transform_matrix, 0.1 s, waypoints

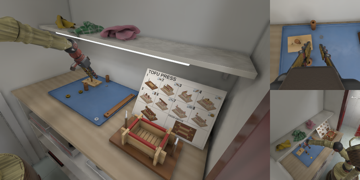R 723 247 116, 50 6 -86, 17 -99 2, 34. Base. Camera 278 -572 554, 64 56 -52, 69 -72 6
matrix: 0.848 0.168 0.502 0.723 0.157 -0.985 0.065 0.247 0.506 0.024 -0.862 0.116; gripper: 0.034
base: 0.000 0.000 0.000

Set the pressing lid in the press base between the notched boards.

matrix: 0.841 0.174 0.512 0.737 0.158 -0.985 0.075 0.308 0.517 0.018 -0.856 0.108
base: 0.001 -0.001 0.000
